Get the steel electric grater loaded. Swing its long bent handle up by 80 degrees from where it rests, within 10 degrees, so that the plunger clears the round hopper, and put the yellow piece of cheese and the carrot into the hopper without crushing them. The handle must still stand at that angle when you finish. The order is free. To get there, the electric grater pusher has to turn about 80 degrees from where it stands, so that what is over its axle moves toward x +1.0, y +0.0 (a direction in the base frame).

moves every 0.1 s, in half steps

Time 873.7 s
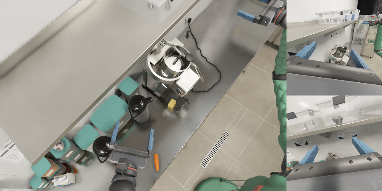C564 R595666434423507564564497577110e684777402 L477666297515507599595527484110e445773192

R501496496500500500497 L501498496
R498508492
R495526489502500501491
R491550484
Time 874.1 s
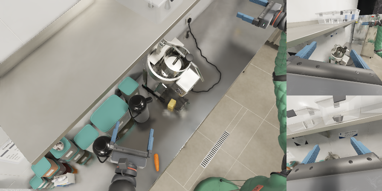C564 R595670433423506564564497577101e686779402 L477666297515507599595527484110e445773192

R491570482502500504493
R488586479502500504500e516586480
R484598477502500504500e513596475
R483600476502500504493e506600470 L499498494
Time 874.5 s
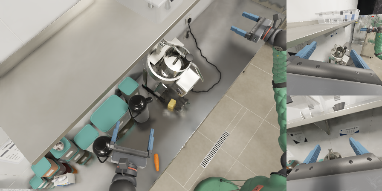C564 R592689429423503564564498577087e691795397 L477666297515507599595527484110e445773192

R483602476502500504500e502604465
R481606475502500504493 L500498493
R482606473504500505500
R485602475504502505493
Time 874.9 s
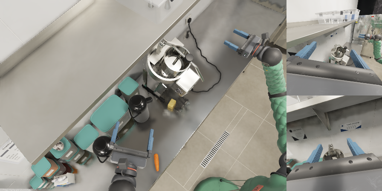C564 R588711425423499564564498577073e692817389 L477666297515507599595527484110e445773192

R485606475
R484602477503500502497
R483602476502500504500
R483604476502500504500
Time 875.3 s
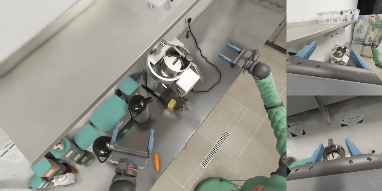C564 R585733421424496565565499576070e693838376 L477666297515507599595527484110e445773192

R481608475502500504500
R483606476504500505500
R484604477e498590411
R484604474502500504500e500582408
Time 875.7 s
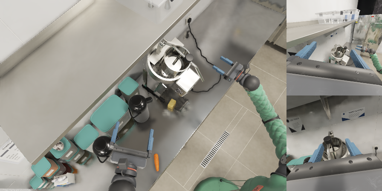C564 R582755416424493564565499576070e693859358 L477666297515507599595527484110e445773192

R483604476502500504500e501578403
R483606476504500505500e499574400
R484606477504500505500e501566396
R484602477502500504500e484568392
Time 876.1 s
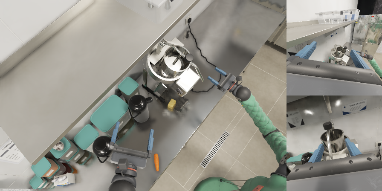C564 R578777412424488564565499576070e694874336 L477666297515507599595527484110e445773192

R488590479502500504500e453568388
R488578482502500504500e438566392
R490556486e441548416
R494534491e454528447
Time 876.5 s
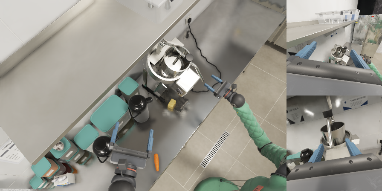C564 R575792409425486564565500576070e686886315 L476666296515507599595527484110e445773192

R501516496e473514476
Re487504498
hold
hold
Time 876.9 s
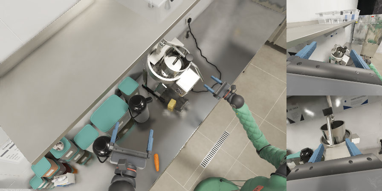C564 R575793409424486564565500576070e683888311 L476666296515507599595527484110e445773192

hold
hold
R504494498
hold
hold
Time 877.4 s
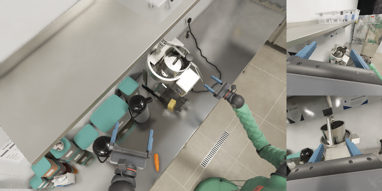C564 R576793409424486564565500576070e684888311 L476666296515507599595527484110e445773192

hold
R491494506502502501470 L507514507497500501500
R478492514e464500521 L511536520494502501500
R464492521e454496532 L512562532492502502500
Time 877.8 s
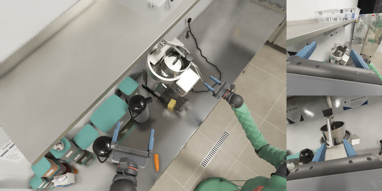C564 R573792410425486565565500576044e680888312 L477669298515509598595527483110e446775192

R456490525 L515578542490502500467
R454488529 L519592547487502501500
R456488525 L523598547486504503500
R465490522e431500516 L522602549484504501500
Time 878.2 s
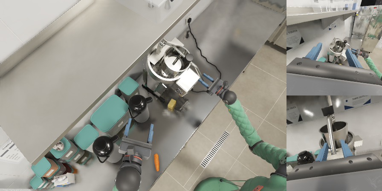C564 R564791416425486565565499576040e670887319 L480688308517518597594526479077e447784193

R475492515499500502460e426504498 L522600549486504500500
R487494505e446504494 L522602549484504501500
Re471500500 L522602549484504501500
L523602552486504503500
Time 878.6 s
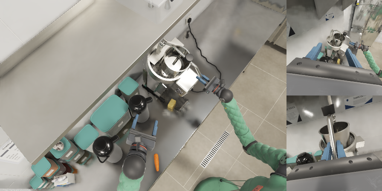C564 R560790418425485565565500576017e661888318 L483707317519527594593525474077e449793194

R504498501 L523600552486504503500
L523602552484504501500
R506496499 L521602551484502501500e517546524
R508484496498500499500 L521604551484502501500
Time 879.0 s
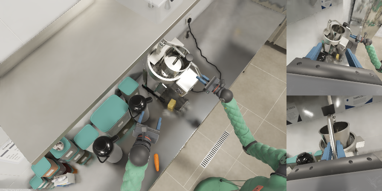C564 R560790418425485565565500576016e661888318 L488731330521538590592522469077e452801198

R513466492498500496500 L519600550486504503500
R518444488495500494500 L520600548487504501500
R519422486495500494500 L522604549484504501500
R519404486495500494500 L522602549484504501500
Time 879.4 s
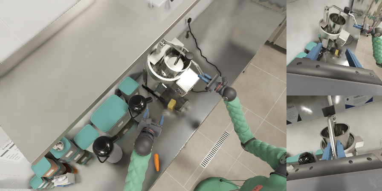C564 R562782416424492565565500576015e658885325 L491753340523547585591520464077e455809201

R518392488493500493500 L522600549484504501500
R513386492492500490500 L521602551486502503500
R508386498492502490500 L519600550486502503500
R502386501494500491500 L520600548486502500500
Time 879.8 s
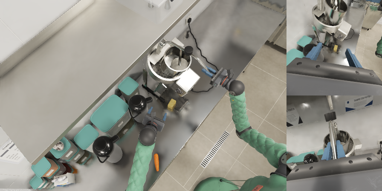C564 R564761414424503565565500576016e648873346 L495775351525556579590517460077e459815207

R495386507494500491500 L517600546486504500500
R492388512493500493500 L518600549486504503500
R486390517491500492500 L518600549486504503500e528532541
R480388522493500493500 L519602550484502501500
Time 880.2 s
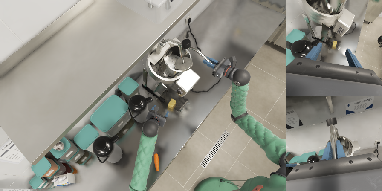C564 R562740416425514565565500576016e638851369 L499796362527564572589513456077e463821214

R475394526493500493500 L518600549484502501500
R470396530494500491500e468380578 L519602550486502503500
R463396536494500491500e513364587 L519604550486504503500
R458400539495500494500e537364581 L519602550486504503500
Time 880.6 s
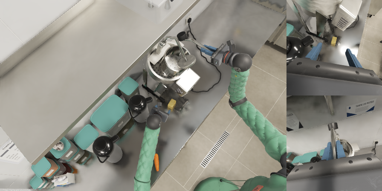C564 R556720421427525563565500576016e633825387 L503818372527571565588509453077e469826222

R456406543495500494500e536368568 L518600549486504503500
R451412546495500494500e506382548 L518602549486502500500
R446418550495500494500e494386537 L517600546486502500500
R441424554495500494500e476396525 L516598547486502503500
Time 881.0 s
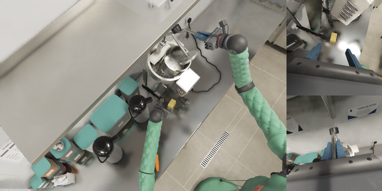C564 R546703430429535561565500576016e636797399 L506839383529578556586504450077e475829231

R441430554496500495500 L516598547486502503500
R443440551498500496500e458428505 L520596548489502502500
R448452547497500498500e478430507 L522598549490502500500
R463466536498500499500e489448505 L524588546493502503500
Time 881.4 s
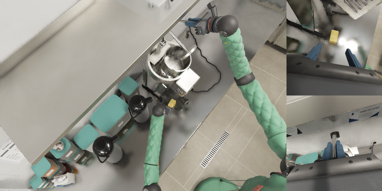C564 R536692439432543559565500576016e630778401 L510858392529582549585501448077e484832242

R476478527 L524578539496502502500
R487488515 L521560529
R494494508502500504534 L515542520
R499496504 L508518510
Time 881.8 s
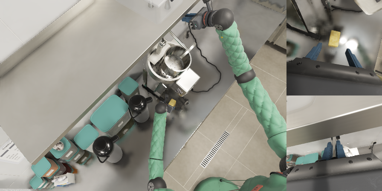C564 R531689443433546558566500575020e628772401 L514874401529584546585500447077e490835249

L503504502
hold
R499492487
hold
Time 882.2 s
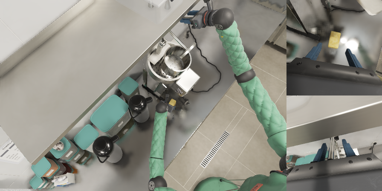C564 R531689445432544559566501576050e628773401 L515875402529584546585500447077e490835249

L499494494
L501496498
hold
hold
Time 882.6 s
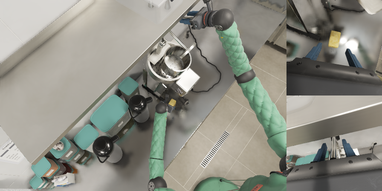C564 R531689444432544559565500576050e628773401 L514875401529584547585500447077e491835249

R501496496
R498494492 L501494496
R498492489 L502492494
hold
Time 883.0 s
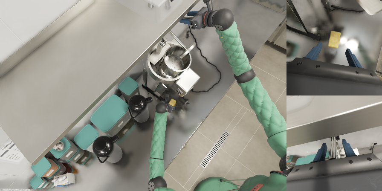C564 R531689444432544559565501576050e628773401 L515875401529584547585500447077e490835248

hold
hold
L501496498
R506496492 L503500499500500500497
